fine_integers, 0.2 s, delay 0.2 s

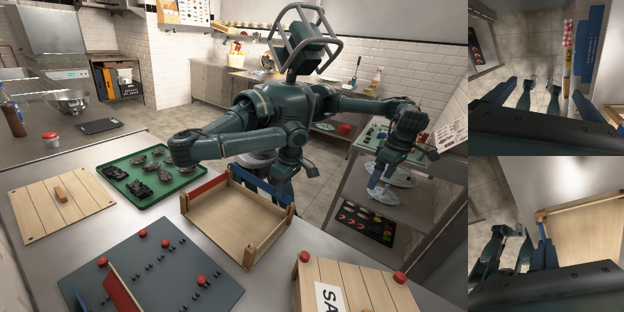R 309 -269 108, 0 0 -100, 23 -97 0, 3. L 463 36 153, 0 0 -100, 0 -100 0, 110. Base. Camera 636 -716 543, -69 52 -51, 56 82 8
30890,-26924,10784,-31187,-3665,30,269,46296,3603,15303,31414,18,-1,11000,0,0,0

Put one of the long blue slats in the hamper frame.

30907,-27035,10514,-31145,-3860,-63,29,46293,3598,15304,31415,17,0,11000,12,-3,3
